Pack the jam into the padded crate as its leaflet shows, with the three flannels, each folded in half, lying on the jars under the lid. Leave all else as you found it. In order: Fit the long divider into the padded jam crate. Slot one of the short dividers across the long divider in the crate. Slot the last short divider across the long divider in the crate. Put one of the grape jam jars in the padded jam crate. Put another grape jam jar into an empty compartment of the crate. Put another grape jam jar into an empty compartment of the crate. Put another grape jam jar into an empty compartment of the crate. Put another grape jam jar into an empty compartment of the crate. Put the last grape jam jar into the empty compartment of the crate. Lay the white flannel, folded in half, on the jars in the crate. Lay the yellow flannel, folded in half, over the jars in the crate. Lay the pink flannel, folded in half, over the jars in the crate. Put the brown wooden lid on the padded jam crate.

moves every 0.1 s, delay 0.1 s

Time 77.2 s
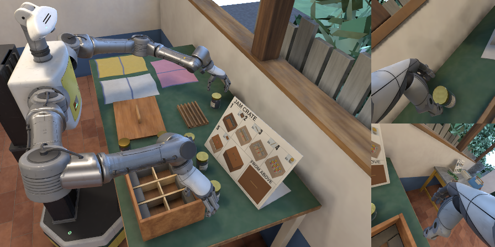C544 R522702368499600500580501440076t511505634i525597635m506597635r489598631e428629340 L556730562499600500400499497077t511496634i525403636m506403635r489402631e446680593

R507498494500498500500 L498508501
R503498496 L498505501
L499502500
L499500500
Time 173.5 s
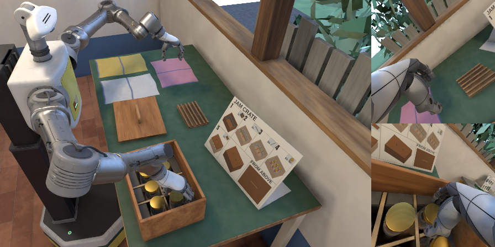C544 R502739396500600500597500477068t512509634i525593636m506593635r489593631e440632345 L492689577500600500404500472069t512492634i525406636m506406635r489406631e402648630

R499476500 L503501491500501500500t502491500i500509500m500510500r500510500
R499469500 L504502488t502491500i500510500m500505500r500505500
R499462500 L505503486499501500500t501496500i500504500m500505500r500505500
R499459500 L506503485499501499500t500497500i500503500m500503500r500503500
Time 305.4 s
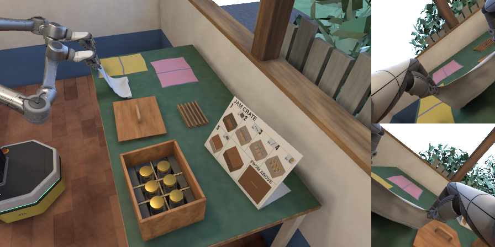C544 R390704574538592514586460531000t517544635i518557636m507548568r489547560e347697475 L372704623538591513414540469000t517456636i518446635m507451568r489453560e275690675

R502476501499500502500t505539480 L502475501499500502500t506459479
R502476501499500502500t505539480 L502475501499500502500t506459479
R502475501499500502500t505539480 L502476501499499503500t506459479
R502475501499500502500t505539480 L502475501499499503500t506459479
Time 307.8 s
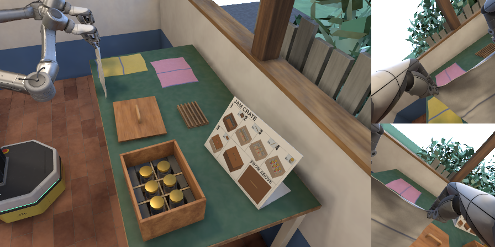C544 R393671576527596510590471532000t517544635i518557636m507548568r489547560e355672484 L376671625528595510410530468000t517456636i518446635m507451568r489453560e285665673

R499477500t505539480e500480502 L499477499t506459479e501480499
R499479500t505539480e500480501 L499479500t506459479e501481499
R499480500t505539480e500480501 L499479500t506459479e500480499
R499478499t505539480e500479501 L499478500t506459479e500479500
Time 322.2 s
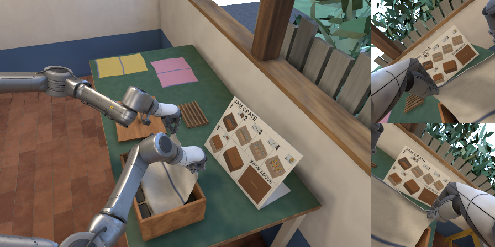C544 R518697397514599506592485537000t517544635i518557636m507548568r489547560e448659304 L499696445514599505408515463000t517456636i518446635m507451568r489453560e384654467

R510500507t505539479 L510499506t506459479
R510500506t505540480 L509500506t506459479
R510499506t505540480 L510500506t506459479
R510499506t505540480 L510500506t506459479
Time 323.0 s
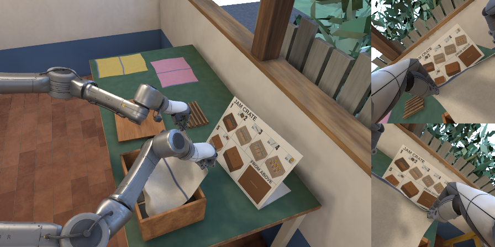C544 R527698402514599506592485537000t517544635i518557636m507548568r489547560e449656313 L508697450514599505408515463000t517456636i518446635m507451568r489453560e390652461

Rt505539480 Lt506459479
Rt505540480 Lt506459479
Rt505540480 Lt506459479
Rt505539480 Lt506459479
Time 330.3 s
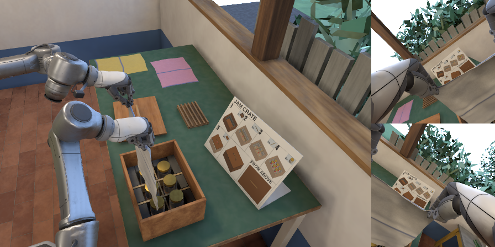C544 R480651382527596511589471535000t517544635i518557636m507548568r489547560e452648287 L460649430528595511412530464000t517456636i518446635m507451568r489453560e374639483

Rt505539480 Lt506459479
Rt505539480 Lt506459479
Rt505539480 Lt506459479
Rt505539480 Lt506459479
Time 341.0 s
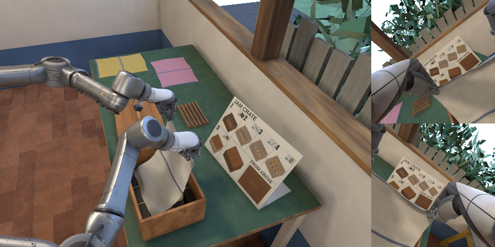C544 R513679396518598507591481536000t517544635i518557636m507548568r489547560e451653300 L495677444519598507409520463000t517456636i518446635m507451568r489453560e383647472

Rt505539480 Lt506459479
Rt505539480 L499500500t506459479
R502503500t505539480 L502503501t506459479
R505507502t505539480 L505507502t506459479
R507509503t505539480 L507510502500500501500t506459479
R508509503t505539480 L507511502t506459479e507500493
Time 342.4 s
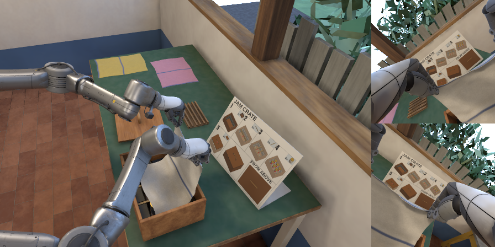C544 R522690398517598507591482537000t517544635i518557636m507548568r489547560e450655305 L503689447517598507409518463000t517456636i518446635m507451568r489453560e387650466

R502512500499500500500t505539480 L500512499500500501500t506459479
R500511499499500501500t505539480 L499512499t506459479
R498513498t505539480 L498512498500500501500t506459479
R497512497500500501500t505539480 L495511497t506459479
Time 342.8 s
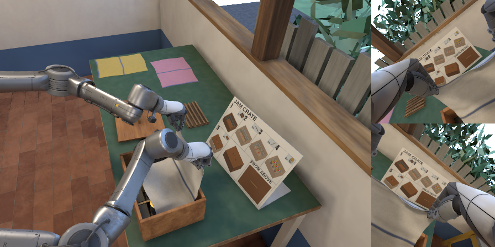C544 R523695398515599506592484537000t517544635i518557636m507548568r489547560e449656307 L503695447515599506408516463000t517456636i518446635m507451568r489453560e387652464

R494510496500500501500t505539480 L492509495t506459479
R491507495t505539480 L489506495t506459479
R488505494t505539480 L487504494499500501500t506459479
R487503493t505539480 L486502494t506459479
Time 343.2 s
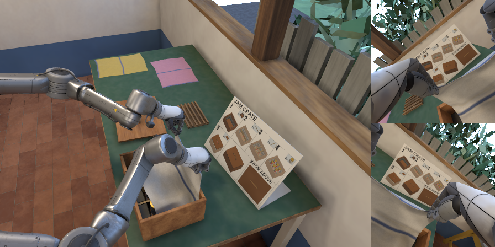C544 R521700397514599506592485537000t517544635i518557636m507548568r489547560e448659305 L501699445515599506408516463000t517456636i518446635m507451568r489453560e386655465

R487502494t505539480 L486503494500500500500t506459479
R487502494t505539480 L487503494t506459479e496503504
R487502494t505539480 L487503494t506459479
R487502494t505539480 L487503494t506459479
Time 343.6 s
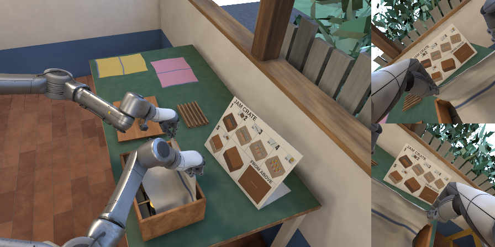C544 R516701395514599506592485537000t517544635i518557636m507548568r489547560e447662301 L496701443515599506408516463000t517456636i518446635m507451568r489453560e383657467

R487503494t505539480 L487503493t506459479
R487503494t505539480 L487503493t506459479
R487503494t505539480e499501494 L487504494499500501500t506459479
R487504494499500501500t505539480 L487505495t506459479
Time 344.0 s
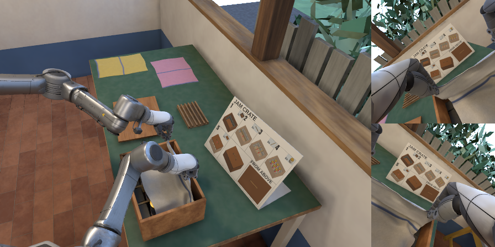C544 R511703392514599506592484537000t517544635i518557636m507548568r489547560e446665297 L490702440515599506408516463000t517456636i518446635m507451568r489453560e380659469

R487504494t505539480 L487504495500500501500t506459479
R487504494t505539480 L487504495t506459479
R487503495500499501500t505539480 L487504494500500501500t506459479
R487504494t505539480 L487505494t506459479
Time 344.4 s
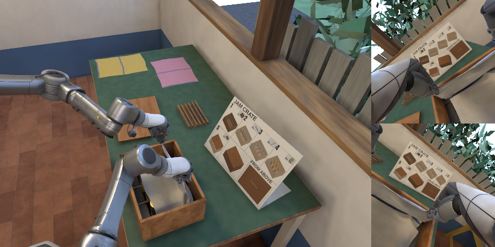C544 R506705390514599505592485537000t517544635i518557636m507548568r489547560e445666294 L485704438514599506408515463000t517456636i518446635m507451568r489453560e377661470

R488504494500500501500t505539480 L488505494499500501500t506459479
R488504494t505539480 L488504494t506459479
R488505494499500501500t505539480 L487504494500500501500t506459479
R487504495t505539480 L487505495t506459479e497501502
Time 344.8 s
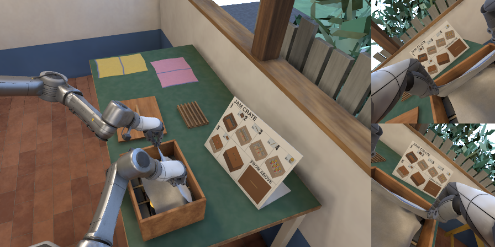C544 R501707388513599505592486537000t517544635i518557636m507548568r489547560e444668290 L480707436513599505408514463000t517456636i518446635m507451568r489453560e374664471

R488504495t505539480 L488505495500500501500t506459479
R488506495500500501500t505539480 L488505495t506459479
R489508495t505539480 L489507495499500501500t506459479
R489507495499500501500t505539480 L489508495t506459479
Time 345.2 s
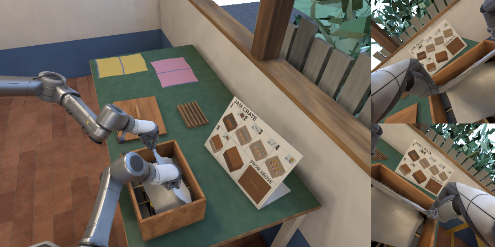C544 R496709386512599505592487537000t517544635i518557636m507548568r489547560e442670288 L475709434512599505408513463000t517456636i518446635m507451568r489453560e372665472

R489508495t505539480 L490509495500500501500t506459479
R490509496t505539480 L490509496500500501500t506459479
R490509496t505539480 L490510496t506459479
R490509496500500501500t505539480 L490510496500500501500t506459479
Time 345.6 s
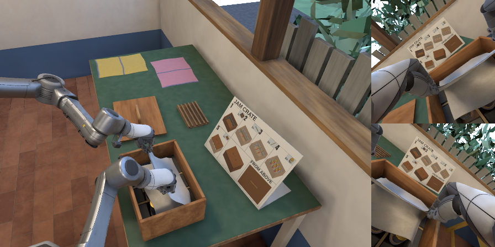C544 R492713384511599504592488537000t517544635i518557636m507548568r489547560e440673286 L472713432511599504408512463000t517456636i518446635m507451568r489453560e369668472

R490509496t505539480e498503497 L490509495t506459479
R491509496t505539480 L490509495t506459479
R492509496t505539480 L491510496t506459479
R491510496500500501500t505539480 L491510497499500501500t506459479
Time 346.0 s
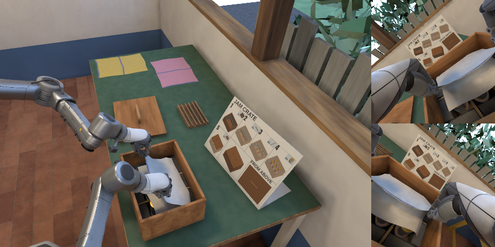C544 R488717383510599504592489537000t517544635i518557636m507548568r489547560e438675284 L468718430510599504408511463000t517456636i518446635m507451568r489453560e367671472

R492511496t505539480 L492510497t506459479
R493511497t505539480 L493511497t506459479
R494511498t505539480 L494512497t506459479i508537477e498504498
R494512498t505539480 L494512498t506459479
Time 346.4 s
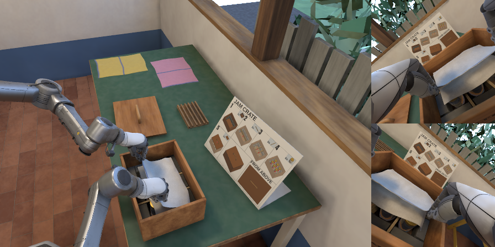C544 R485722381509599504592490537000t517544635i518557636m507548568r489547560e436678282 L465722429509600503408510463000t517456636i518446635m507451568r489453560e365674472

R495512498t505539480 L495512498t506459479
R496511498t505539480 L495511498t506459479
R496509498t505539480 L496508498t506459479
R497506499t505539480 L497505499t506459479
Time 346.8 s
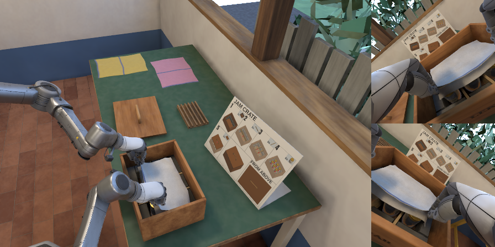C544 R483727381509599504592490537000t517544635i518557636m507548568r489547560e434681282 L463728428509600503408510463000t517456636i518446635m507451568r489453560e363676471

Rt505539480 L498502499t506459479
Rt505539480 Lt506459479
Rt505539480 Lt506459479
Rt505539480 L499499500t506459479
R499499499t505539480i508461478 L499500500t506459479
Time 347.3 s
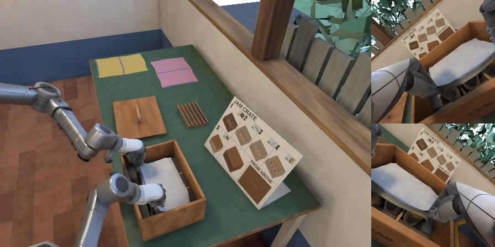C544 R483729380509599504592490537000t517544635i518557636m507548568r489547560e433682282 L462729428509600503408510463000t517456636i518446635m507451568r489453560e362677471

R500502500t505539480 L499502500501500499500t506459479
R500505500500500499500t505539480 L499505499t506459479
R500507500t505539480 L499507500501500499500t506459479
R500507500500500498500t505539480 L499508500500500499500t506459479
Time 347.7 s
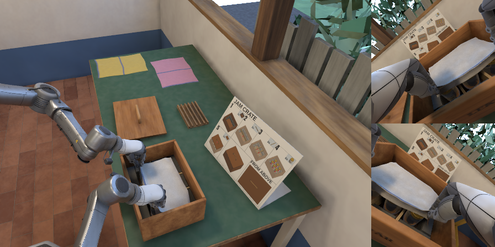C544 R483731380510599504592489537000t517544635i518557636m507548568r489547560e433682282 L462731428510599504408511463000t517456636i518446635m507451568r489453560e362678470

R500505500t505539480 L499505500500500499500t506459479
Rt505539480 Lt506459479
Rt505539480 Lt506459479
Rt505539480 Lt506459479
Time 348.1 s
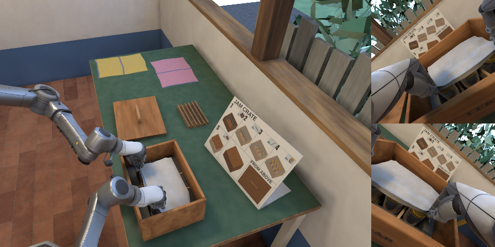C544 R484733381511599504592488537000t517544635i518557636m507548568r489547560e432683282 L462733428511599504408512463000t517456636i518446635m507451568r489453560e361679469

Rt505539480 Lt506459479
Rt505539480 Lt506459479
Rt505539480 Lt506459479
R500499500t505539480 Lt506459479
Rt505539480 Lt506459479
Rt505539480 Lt506459479
Rt505539480 Lt506459479
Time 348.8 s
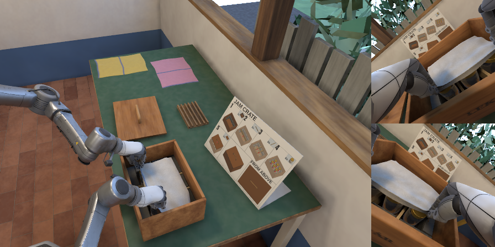C544 R484733381511599504592488537000t517544635i518557636m507548568r489547560e432683283 L462733428511599504408512463000t517456636i518446635m507451568r489453560e361679469

Rt505539480 Lt506459479
Rt505539480 Lt506459479
Rt505537481i508463480 Lt505462480i507535479
Rt502523489i504477489m500499504r500498504 Lt503477489i504521490m500501504r500502504
Rt500502497i500501498m500500508r500499506 Lt500498497i499496500m500500507r500501505
Rt498491499i498512501m500499511r500497508 Lt498509499i498487501m500501511r500503508
Rt499491500i498511500r500498507 Lt498509499i498486500m500501509r500501506
Rt498490501i498509500m500500502r500499505 Lt498510499i498488499m500502505r500501505
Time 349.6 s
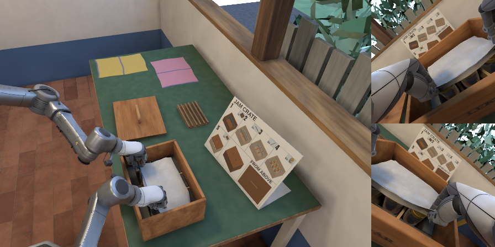C544 R484733381511599504592488537000t517540634i517563636m507547577r489544567e432683283 L462733428511599504408512463000t517460634i517439636m507452577r489456567e361679469

Rt500497500i500502499m500500502 Lt499504500i499496500m500500502r500501503
Rr500500501 Li500500501r500501502
Rt500501500i500499500 Lt500499501
Li500502500
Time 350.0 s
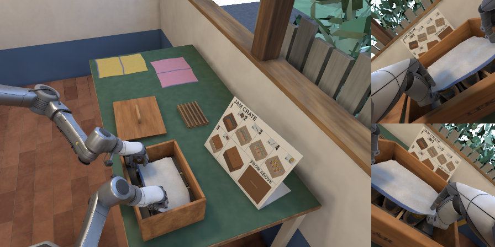C544 R484733381511599504592488537007t516534634i517567635m507547580r489544571e432683283 L462733428511599504408512463008t516467634i516432636m507453580r489457571e361679469

Lt500499500
hold
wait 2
R499492500e504495500 L499493499
R499485500501500500500e506492499 L499486499
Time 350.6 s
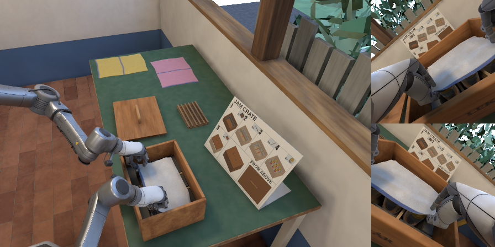C544 R484733381511599504592488537006t516534634i517567635m507547581r489543571e432683283 L462733428511599504408512463006t516466634i517433636m507453581r489457571e361679469

R499481500 L499481500
R499480499 L499480500
R498478499 L499479499e506489506
R497478499 L498478499
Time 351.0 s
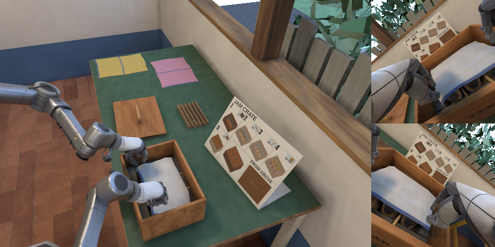C544 R484725381511599505592488537006t516534634i517567635m507547581r489543571e434680282 L462725428511599504408512463006t516466634i517433636m507453581r489457571e362677471

R496479499500500499500 L497478499501500499500
R494479498501500498500 L496479498501500497500
R492480497502500496500 L494480497502500496500
R491480496502500495500e501496494 L493481497502500496500
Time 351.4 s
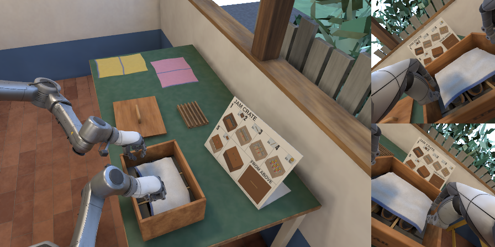C544 R482716380513599506592485537006t516534634i517567635m507547581r489543571e436678280 L461717428514599505408515463006t516466634i517433636m507453581r489457571e363673473

R490481496502500496500e502495495 L493481497502500496500
R491482496502500496500 L493482497502500496500
R492485497501500496500 L493484497502500496500
R493488497501500497500 L494487498501500497500
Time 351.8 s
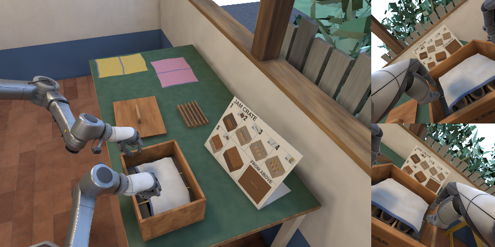C544 R479709379520598509591478536006t516534634i517567635m507547581r489543571e435677277 L459709427520598508410522463006t516466634i517433636m507453581r489457571e362672475

R495492498 L496491499501500498500
R496494499500500499500 L498494499
L499497499500500499500
hold
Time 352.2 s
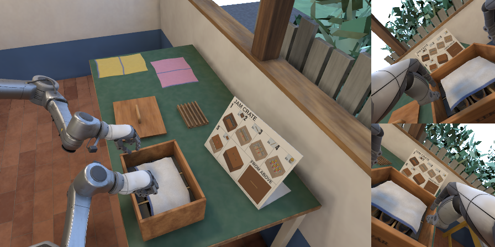C544 R477705378523597510590476536006t516534634i517567635m507547581r489543571e435677276 L458706426523597509410525464006t516466634i517433636m507453581r489457571e361672476

hold
hold
B500501500
B500504500
B499508500
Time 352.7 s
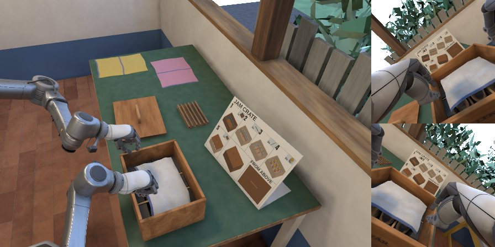C544 R477706378522597509590476536006t516534634i517567635m507547581r489543571e435677276 L458706426523597509410525464006t516466634i517433636m507453581r489457571e361672476

L498499501 B499512500
B499517500
B499521499
B498525499
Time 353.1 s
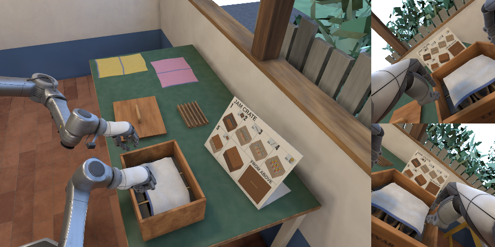C544 R475706383522597510590476536006t516534634i517567635m507547581r489543571e433677281 L455706431523597509410525464006t516466634i517433636m507453581r489457571e359672480

B498530500
B498534500
B497537499
B497541499
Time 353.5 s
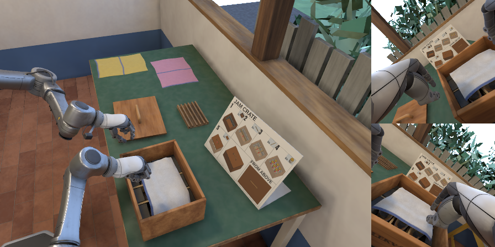C544 R469706395522597510590476536006t516534634i517567635m507547581r489543571e428677292 L450706443523597509410525464006t516466634i517433636m507453581r489457571e354672491

B497545499
B497549499
B496552500
B496555500
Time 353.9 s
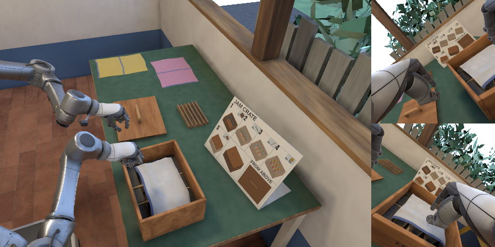C544 R461706412522597509590476536006t516534634i517567635m507547581r489543571e419677308 L441706460523597509410525464006t516466634i517433636m507453581r489457571e346672508

B496558499
B496561499
B496564499
B495566499
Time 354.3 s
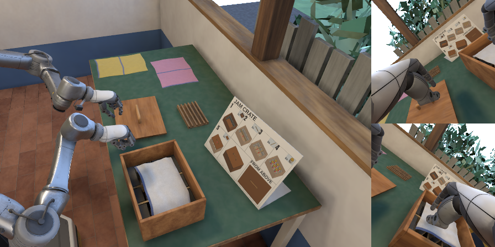C544 R450706434522597509590476536006t516534634i517567635m507547581r489543571e408677330 L431706482523597509410525464006t516466634i517433636m507453581r489457571e335672529

B495568499
B495570499
B495572499
B495574498
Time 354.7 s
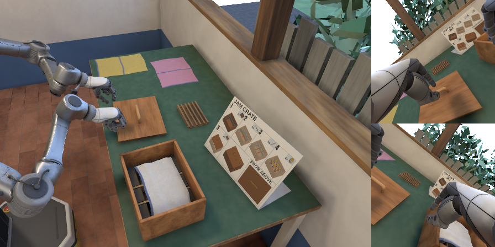C544 R437706460523597509590476535006t516534634i517567635m507547581r489543571e396677355 L418706508523597509410525465006t516466634i517433636m507453581r489457571e323672555

R499499500 B495575499
B495576499
B495577499
B495577498
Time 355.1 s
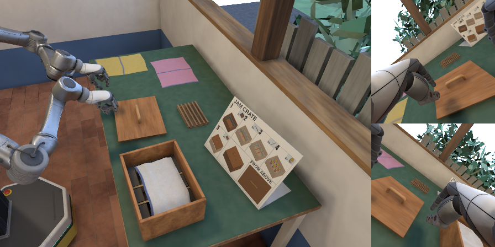C544 R423706488523597509590476535006t516534634i517567635m507547581r489543571e382677383 L405706537523597509410525465006t516466634i517433636m507453581r489457571e310672584

B495577499
B495578499
B494578499
B494578499
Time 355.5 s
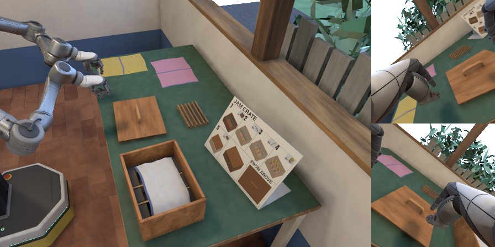C544 R409706517523597509591476535006t516534634i517567635m507547581r489543571e367677413 L391706566523597509410525465006t516466634i517433636m507453581r489457571e296672613

B495577499
B495575498
B495574499
B495574499
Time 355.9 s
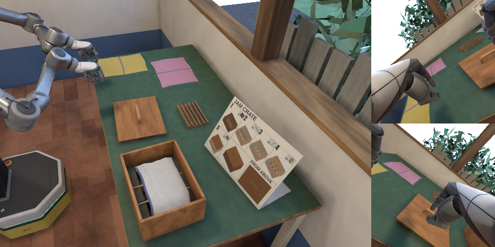C544 R396706546523597509591476534006t516534634i517567635m507547581r489543571e353677442 L377706595523597508409525466006t516466634i517433636m507453581r489457571e283672643

B495572499
B495570499
B495567499
B496565499
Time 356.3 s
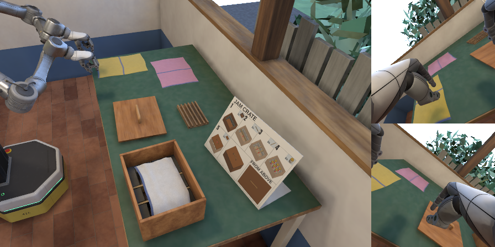C544 R383705574523597509591476534006t516534634i517567635m507547581r489543571e340677469 L365706622524597508409525466006t516466634i517433636m507453581r489457571e270672670

B496563499
B496560499
B496557499
B496554499
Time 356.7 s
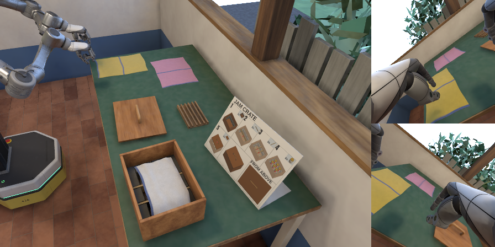C544 R372706597523597509591476534006t516534634i517567635m507547581r489543571e329677493 L354706646524597508409525466006t516466634i517433636m507453581r489457571e260672695

B496551499
B497547499
B497544499
B497540500
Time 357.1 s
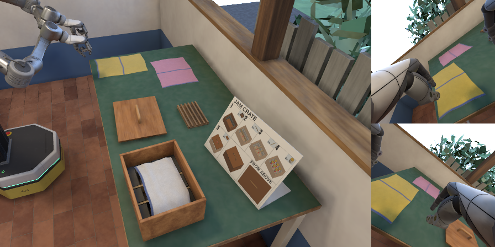C544 R363705616523597509591476533006t516534634i517567635m507547581r489543571e319677513 L345706664524597508409525466006t516466634i517433636m507453581r489457571e251672714

B498536500
B498532499
B498529499
B498524500
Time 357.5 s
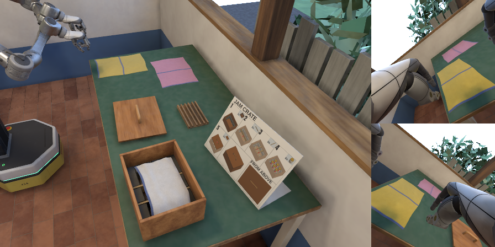C544 R357706629523597509591476533006t516534634i517567635m507547581r489543571e313677527 L339706678524597508409525467006t516466634i517433636m507453581r489457571e245672729

B499520500
B499515500
B499511500
B499507500
